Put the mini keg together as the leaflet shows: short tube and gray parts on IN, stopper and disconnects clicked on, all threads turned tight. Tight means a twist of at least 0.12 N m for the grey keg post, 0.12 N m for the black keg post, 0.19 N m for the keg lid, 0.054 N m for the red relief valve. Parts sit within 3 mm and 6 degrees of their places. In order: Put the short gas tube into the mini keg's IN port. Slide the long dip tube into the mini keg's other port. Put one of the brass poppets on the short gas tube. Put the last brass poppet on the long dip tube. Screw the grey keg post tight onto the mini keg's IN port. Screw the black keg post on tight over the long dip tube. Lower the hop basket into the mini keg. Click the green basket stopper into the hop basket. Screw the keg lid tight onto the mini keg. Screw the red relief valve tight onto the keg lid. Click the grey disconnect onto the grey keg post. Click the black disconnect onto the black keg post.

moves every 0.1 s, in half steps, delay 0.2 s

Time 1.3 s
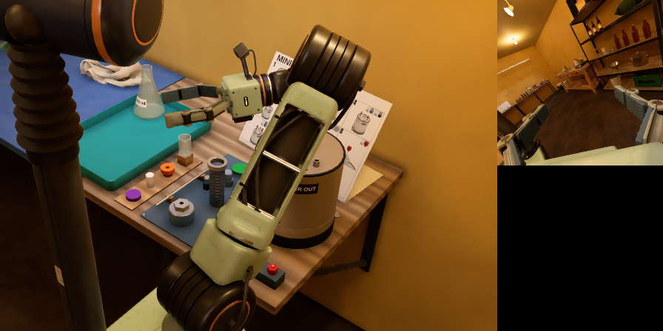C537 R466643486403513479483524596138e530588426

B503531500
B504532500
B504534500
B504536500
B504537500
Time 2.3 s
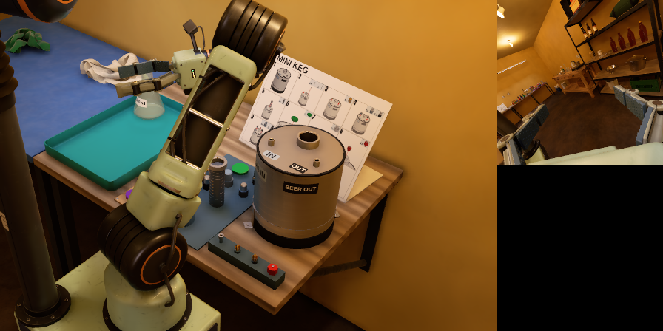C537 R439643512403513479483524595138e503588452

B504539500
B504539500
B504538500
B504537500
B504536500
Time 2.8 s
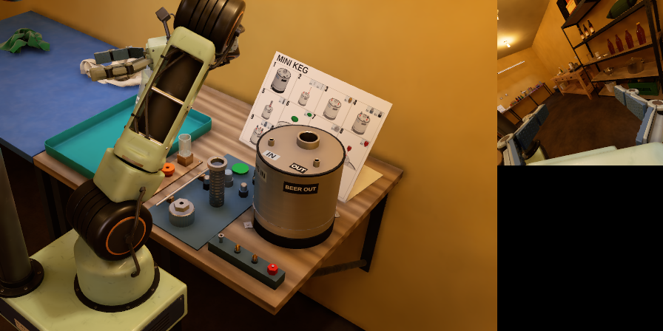C537 R423643527403513479483524595138e488588467

B504535500
B504533500
B504531500
B503529500
B503528500
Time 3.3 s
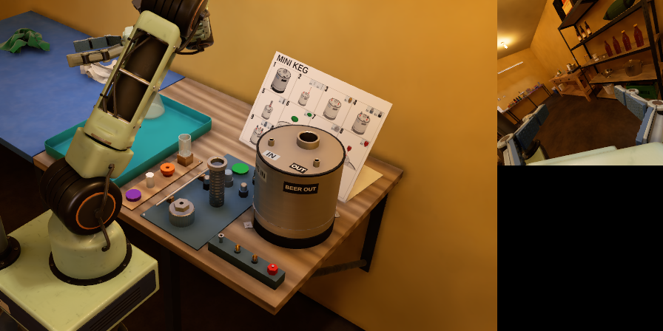C537 R409643541403513479483524595138e474588480

B503526500
B503524500
B502521500
B502518500
B501515500
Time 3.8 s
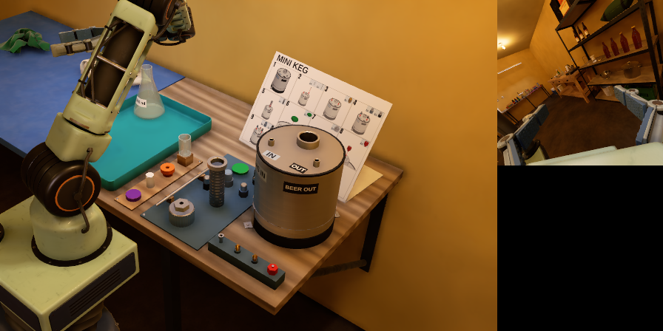C537 R398643551403513479483524595138e463588491

B501512500
B501510500
B501507500
B501504500
hold
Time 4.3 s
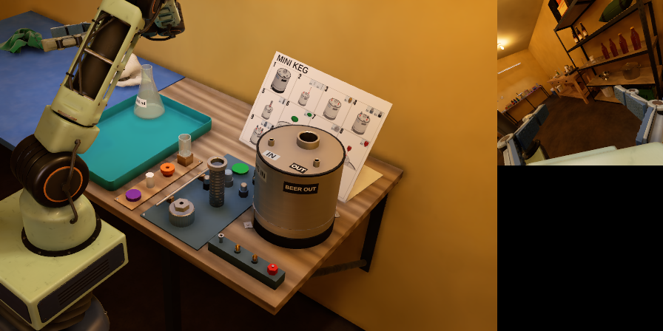C537 R392643556403513479483524595138e457588496

hold
hold
hold
R505506497504498498487
R513512494511496495473
R525524488520490491500
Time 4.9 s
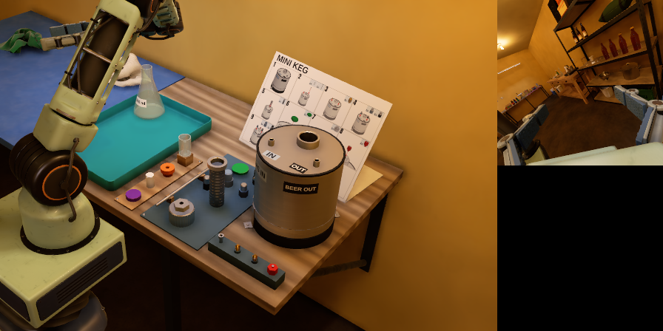C537 R392643557403513479483524595138e456588497

R535534481528486485471
R544544477533482482500
R549548472539476479485
R553550471540472481500
R553550473538472482478
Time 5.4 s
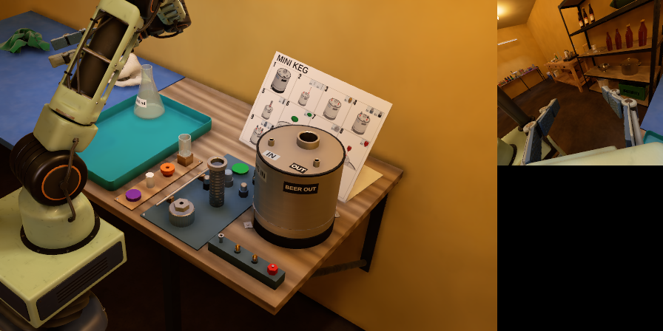C537 R399651553408528474474506596097e457588496

R552552473535470481500
R551552472535466481478
R553552473535464481500
R553550473533464482479
R553550473532462483500
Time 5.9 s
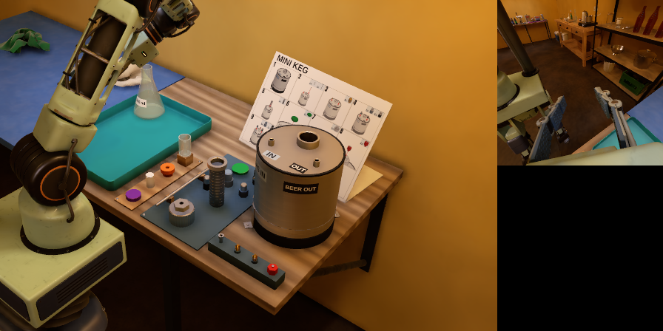C537 R414665546424554465448479583064e457587493

R552550473527460483483
R553552473525460484500
R553552473525458484500
R553550473524456484500
R552548473521456483500e496492486
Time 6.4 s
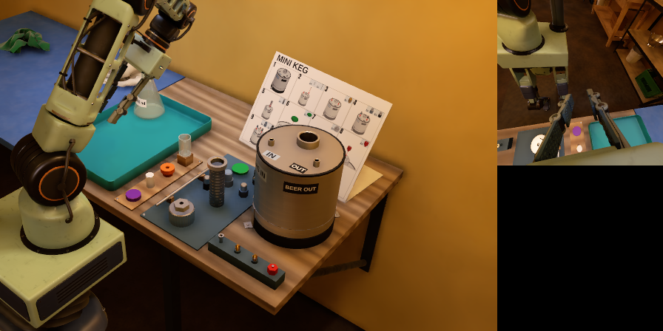C537 R429679538447575460419470550034e455584490

R553550473519454484500
R553550473516454483500
R552548475512454483500
R552548475510452484500
R553548473510452484500
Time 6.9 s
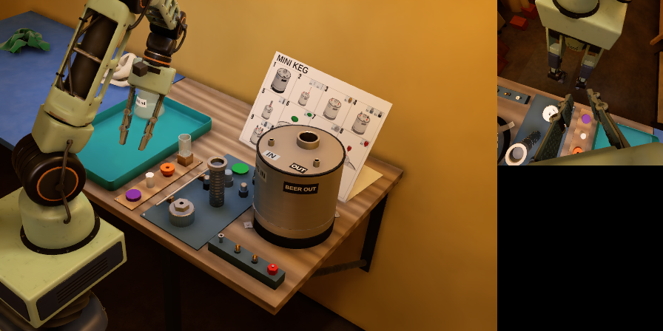C537 R444693531476588460403477506034e454582487

R553548473508452483500
R553548473503452483500
R554550474501452484500
R552548473500452482500
R553548471498452481500
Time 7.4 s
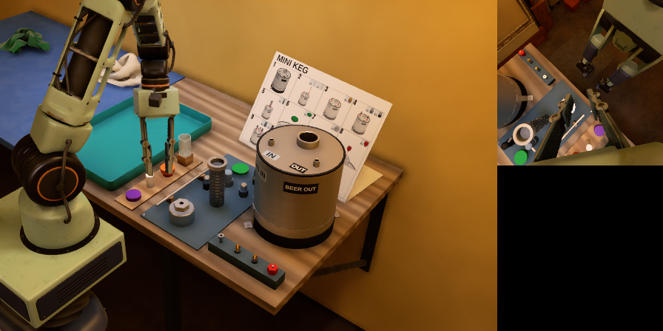C537 R459707523508592462409492460034e452582487

R552548473493452481500
R552548475491452482500e515522531
R554548474491454480500
R553548473489456481500
R546542476487460482500
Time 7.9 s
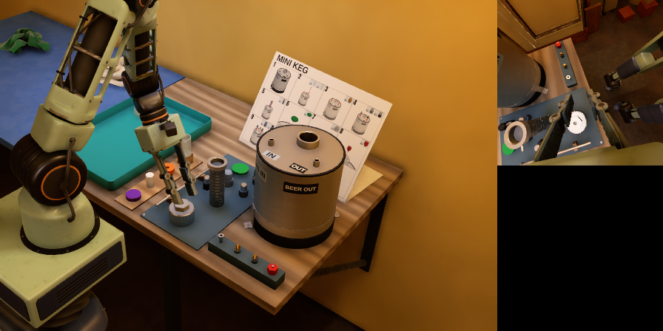C537 R473721516538587469436502424034e454585493

R539534479490466483500
R528524485491476486500
R518514491494488492500
R510506498497494495500
R504502498
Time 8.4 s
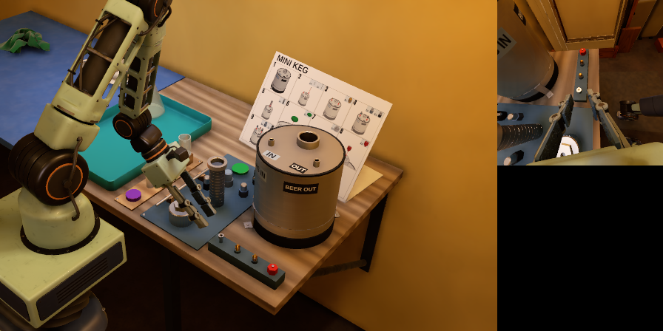C537 R485731510560577478465500406034e458594504

hold
hold
R502504499500502500493
R508508498500502500491
R516514497503500501500
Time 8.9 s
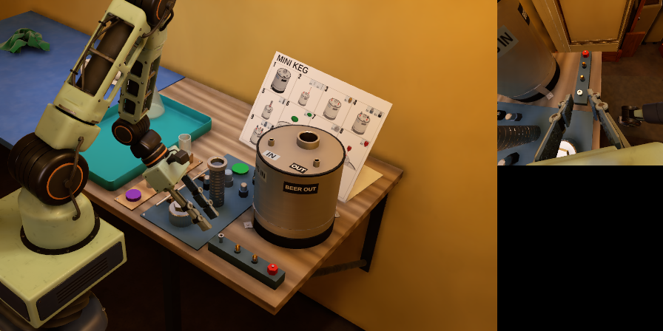C537 R486732510562575479468500405034e459596506

R520520495
R522524494502500499500
R522524494
R519522493
R515518495
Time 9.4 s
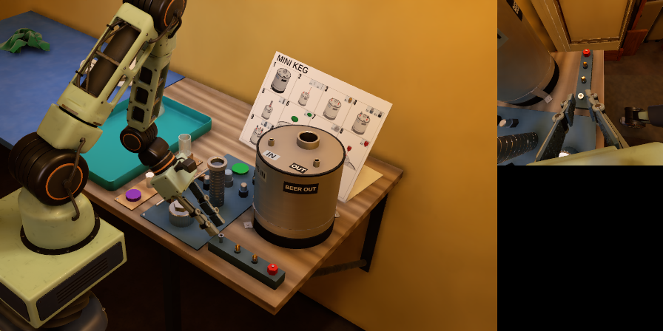C537 R491737509562575480467501405025e462599507

R510512498
R506506499
R504504498
hold
R500500500
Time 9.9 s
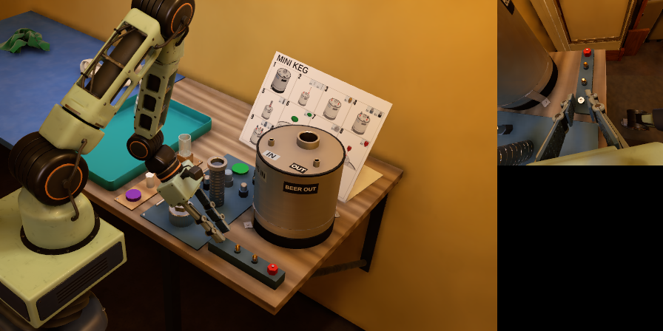C537 R494741508562575480467501405025e466603509

R498498501500500500475
hold
R500500500
hold
hold
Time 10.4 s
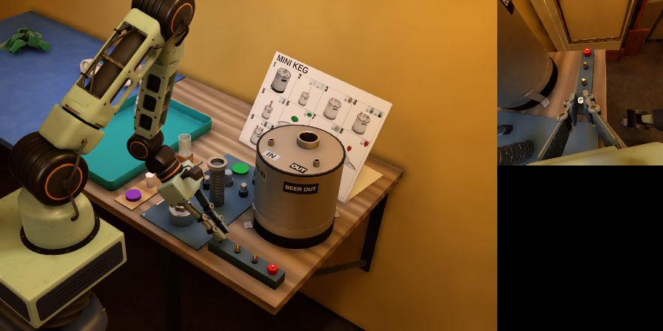C537 R494741508562575480467501405013e466603509

hold
hold
hold
R500496500
R500488500
R500476500
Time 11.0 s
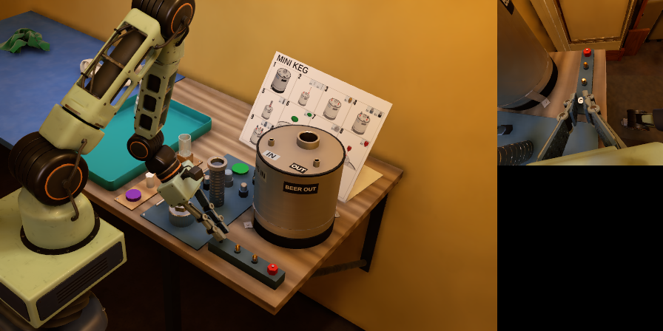C537 R494741508562575480467501405012e466603509

R500466500
R501456502
R504446503e474452459
R509436509
R515430517500498500500
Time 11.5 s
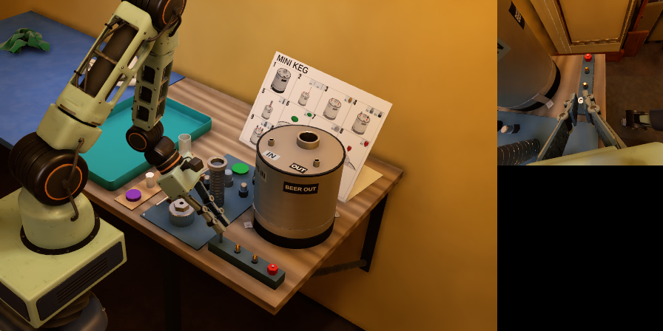C537 R494734508562575480468502405012e462596504

R521420526
R525412530500498500500
R529408533500498500500
R530406535500496500500
R530408535499496498500
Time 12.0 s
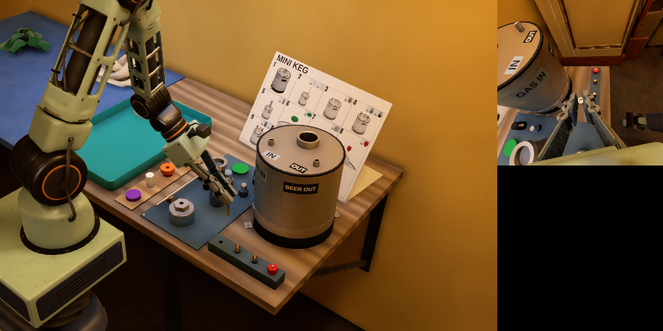C537 R499713513562576480469501405012e450581488

R531408534499496498500
R531408534499496498500
R530406535500496500500
R530410535500496500500
R532420536499496498500
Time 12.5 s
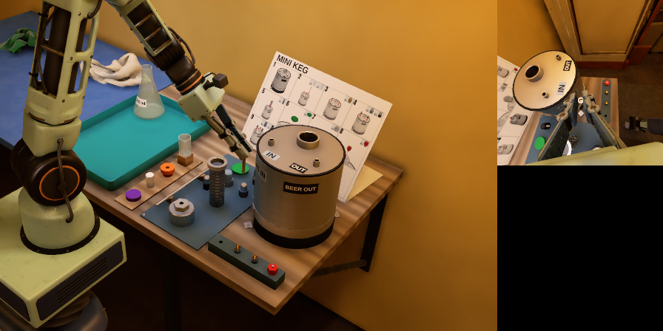C537 R507687522563576482472501404012e438574476

R537446540
R541474545499496498500
R541506545
R537524540
R526526532501498497500
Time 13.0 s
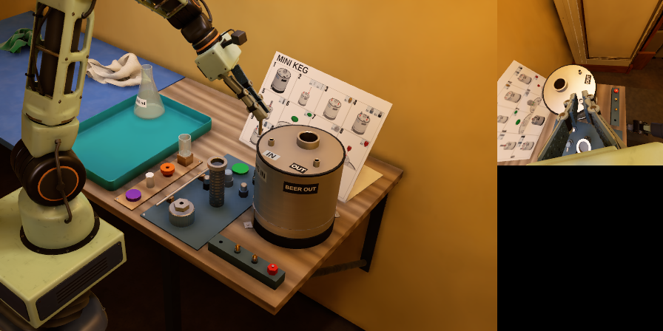C537 R516669533563576484475501403012e438574476

R517518521e526512512
R506508508502498499500
hold
R498500501500498500500
hold
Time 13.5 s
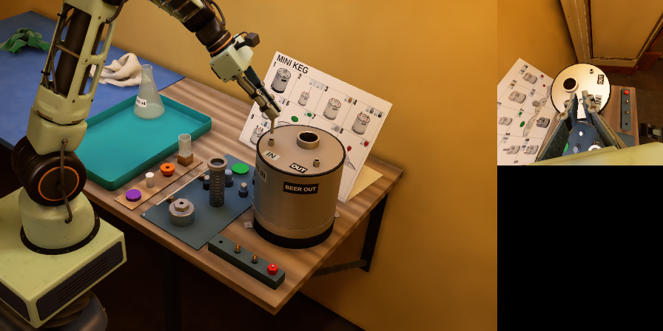C537 R522674540564575485476501403012e446578482

hold
R500502500
R500506500
R500508500
R500510500
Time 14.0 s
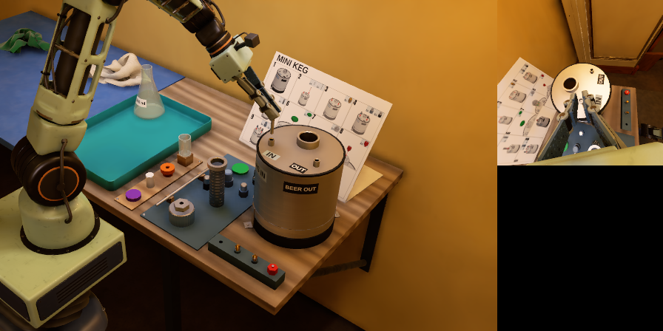C537 R522674540564575485477501403012e446578481

R500510500
R500510500
R500510500
R500512500
R500512500
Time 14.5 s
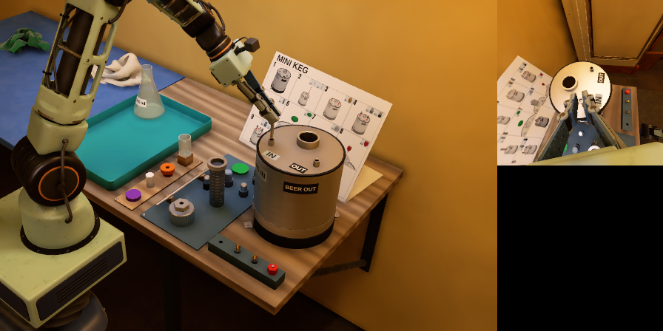C537 R522677540564575485477501403012e447578482

R500512500
R500510500
R500510500
R500510500
R500510500
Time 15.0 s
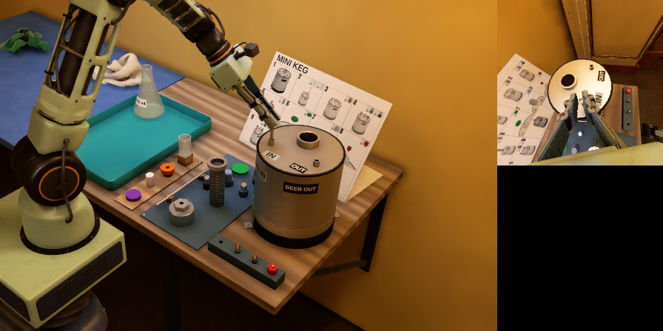C537 R522680541564575485477501403012e448579484

R500510500
R500512500
R500512500
R500512500
R499510498
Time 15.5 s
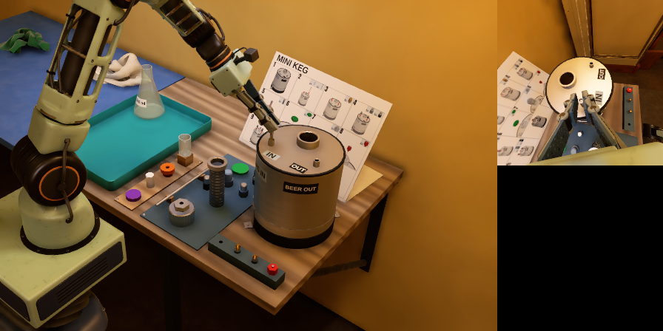C537 R522683541564575485477501403012e449580485

R500510500
R500510500
R498510501498500501500
R498510501
R500512500
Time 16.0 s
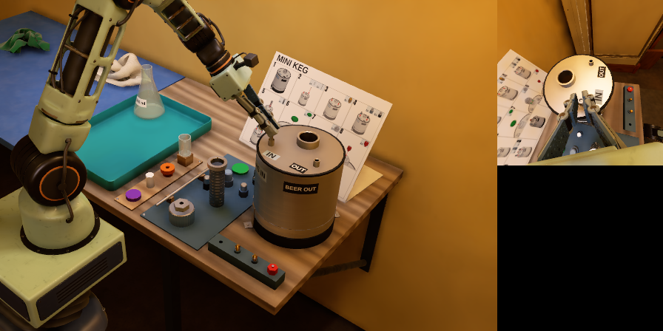C537 R522686540564575485477501403012e451581486

R500512500
R500510500
R499508498
R499506498
hold
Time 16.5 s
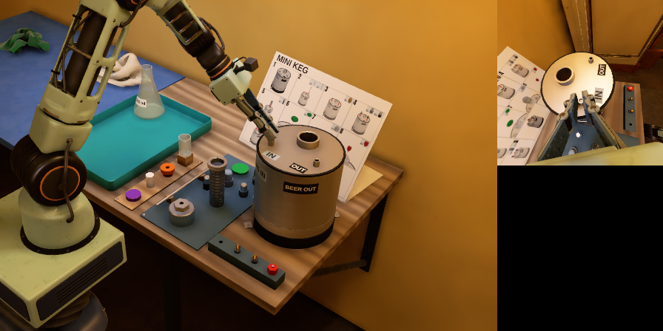C537 R522689541564575485477500403012e452582487

hold
hold
R500500500500500500522
hold
hold
R500500500
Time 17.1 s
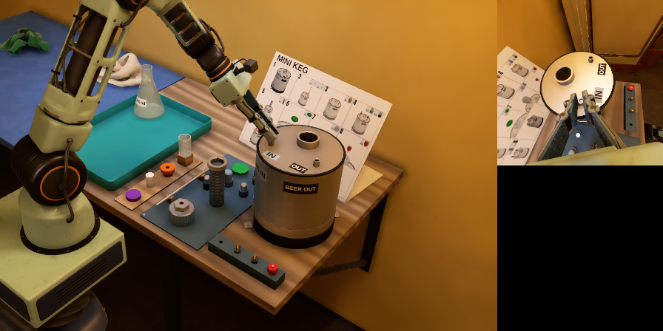C537 R522689540564575485477501403015e452582488

hold
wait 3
R496494502
R491486504
R485480510499498503500
R476480516496496506500
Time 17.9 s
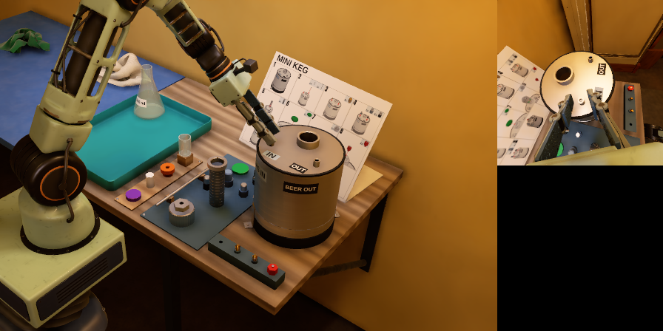C537 R522689541564575485477500403034e452582487

R473488526491492513500
R472500540486488518500
R472516549483486521500
R472526553484482523500
R471528556483480526500
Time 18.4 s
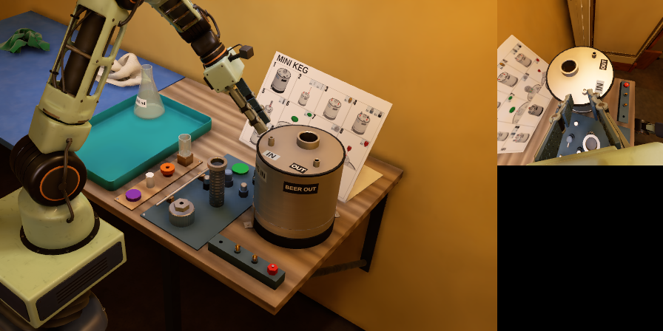C537 R516685547558580484483492402034e452582488

R473528555483480526500
R473530555486478527500
R474532552489478527500
R474538548490478527500
R478546543490478525500
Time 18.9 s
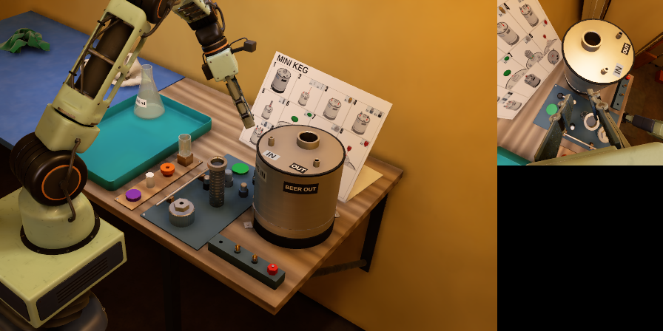C537 R508693561541589480505475403034e461592499

R480550538490476527500e540558532
R481554535493476528500
R483556535495476527500
R480556536495476527500
R481556535495476527500
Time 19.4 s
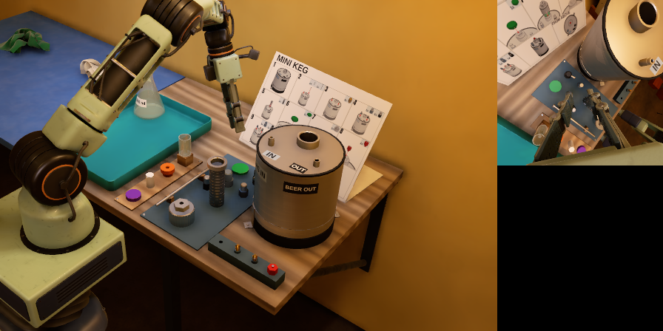C537 R502705573522595477533471410034e471607509

R483556535497476526500
R482556533498476528500
R480556534499476527500
R481556535501476526500
R481554535501476526500
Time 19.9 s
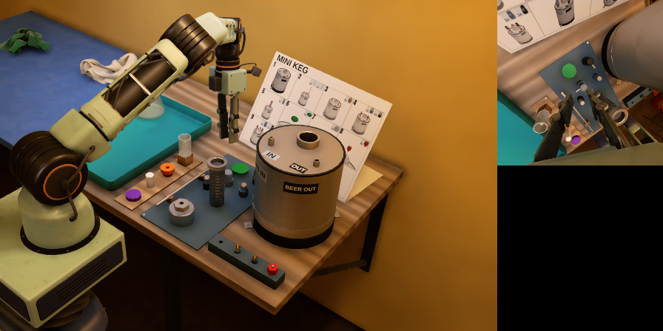C537 R497721583502597475559479422034e476627518

R484548532502480523500
R486542527503482521500
R491528518502488514500
R494518512502492508500
R499508507
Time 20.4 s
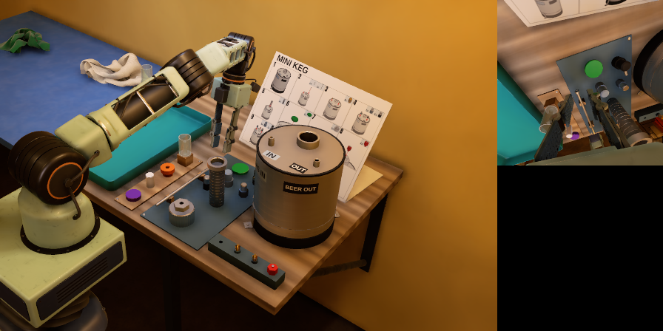C537 R492734591484595475577496436034e473650528

R501502502
hold
hold
R499504498500500500492
R497510495502500499491
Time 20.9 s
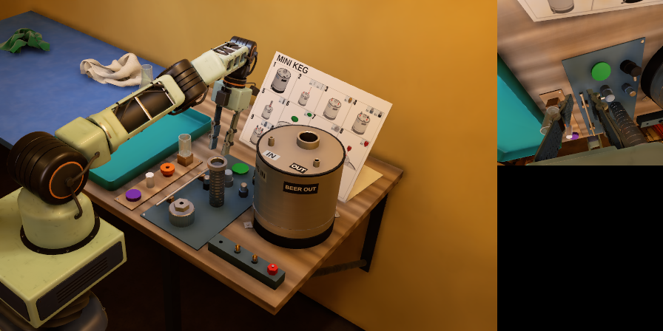C537 R491737593481595475579500439034e471656531

R496520491503500501500
R496526491503502501500
R494532492
R493530490
R494528492
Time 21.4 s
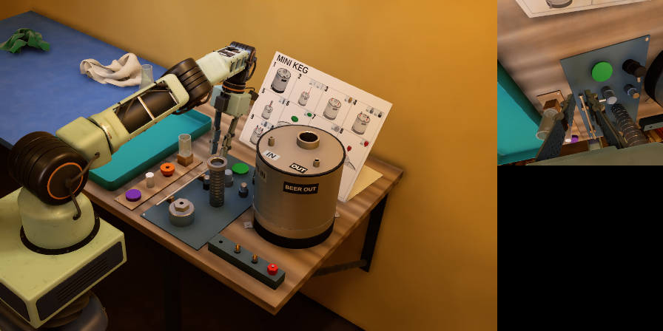C537 R490741591481595476579501439025e474654528

R496522495
R496516495
R498510496
hold
hold
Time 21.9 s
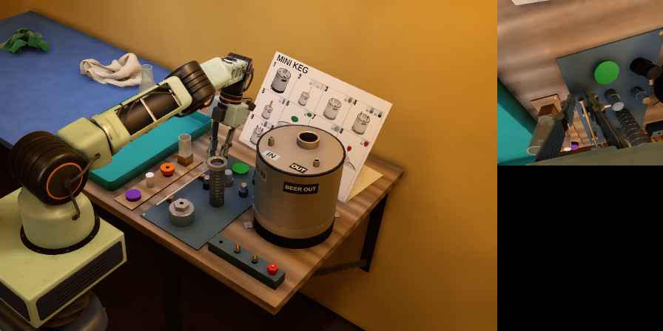C537 R489748589481595476579501438025e476655527

R500500500500500500475
hold
hold
hold
hold
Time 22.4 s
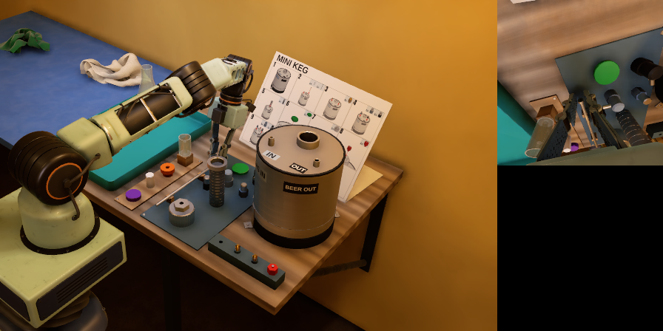C537 R489748589481595476579501438012e476655527

hold
hold
hold
R500494500
R500486500
R502474499
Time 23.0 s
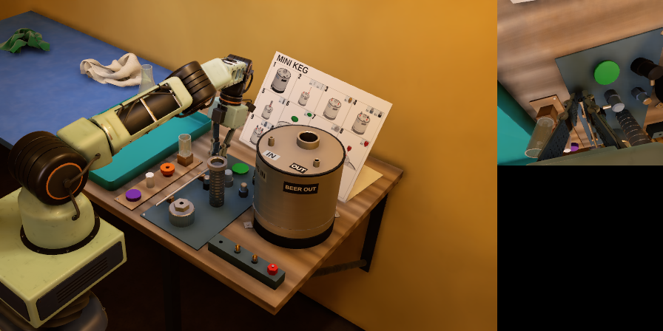C537 R489748589481595476579501438012e476655527

R505460496500502496500
R512444488499506489500
R517430481497508484500e511434473
R525418473496512478500
R530414466495516471500
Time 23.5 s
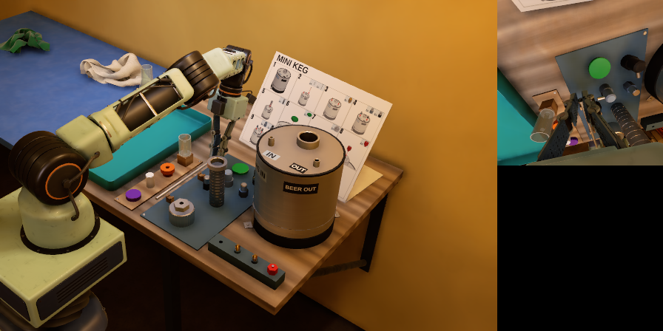C537 R490739588484596477577497437012e478646524

R531412463495516471500
R532412465497516470500
R534412464498516468500
R534410464500516467500
R532410465501516469500
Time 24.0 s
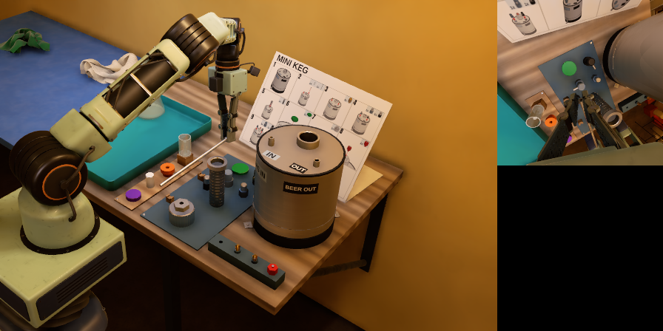C537 R498716579507597476565477427012e477622515

R532412465501516469500
R534410464502516468500
R534410464505516469500
R534410464507516468500e464446462
R534410464507514468500e464452462
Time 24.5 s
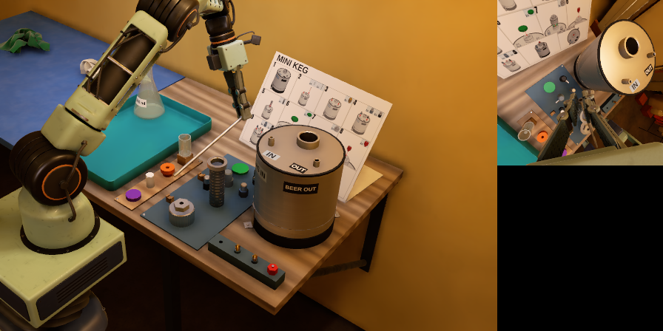C537 R507692569532591475543462418012e467601505

R532410465507514468500e461454463
R532410465509514467500e459456464
R532410465511512468500
R533410462511512468500
R533410462513512467500
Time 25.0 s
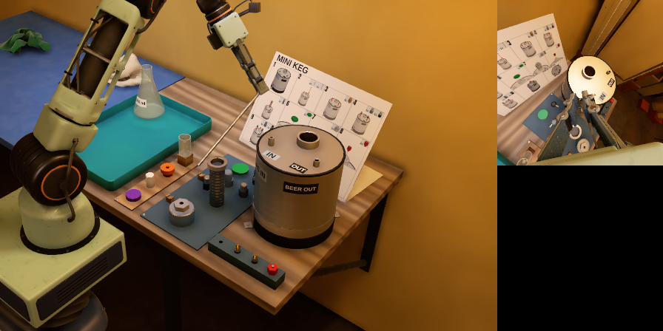C537 R516667559556580476519460410012e456587495

R532412465514510469500
R534412464514510469500
R534416464514508469500
R539428457516508468500
R544442448519506469500
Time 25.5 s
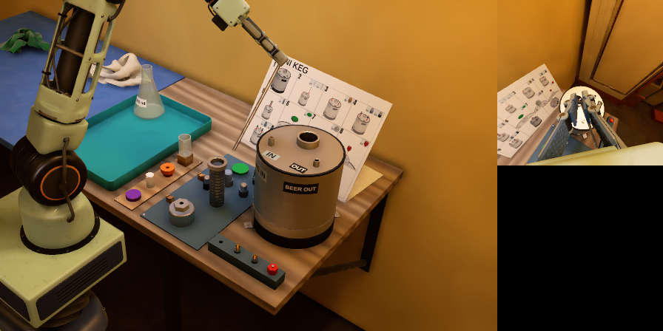C537 R525642549575563479499470405012e444577484

R553464439519504469500
R557482433517504470500
R556494436517504474500
R547498445515502480500
R534500460510502484500
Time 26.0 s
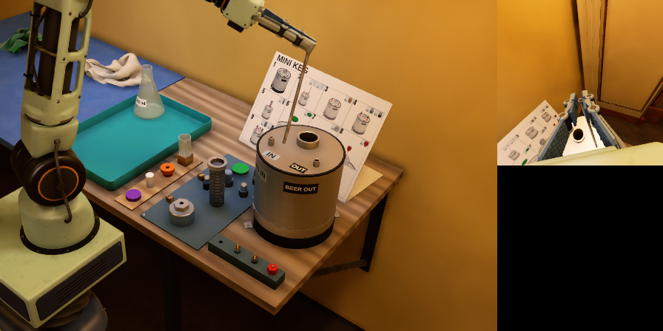C537 R539629534590541484487489401012e435573473

R520500477506502490500
R507500492503500496500
R501500497
hold
hold
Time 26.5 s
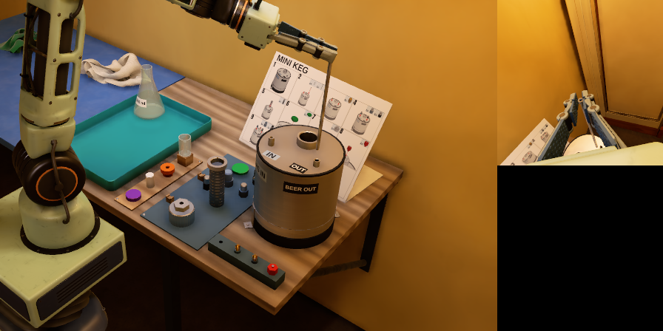C537 R547629525594531486485500401012e433572470

hold
R499500498
R501502497
R500504496
R499506494
R498506492501500497500
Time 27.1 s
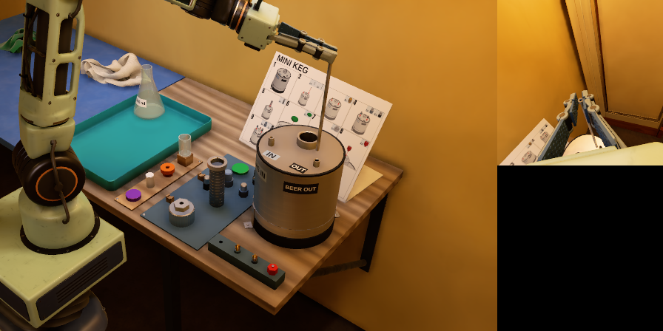C537 R547629524594531486485500401012e433572470

R500506491
R500508491
R501508493
R499506494
R499508494
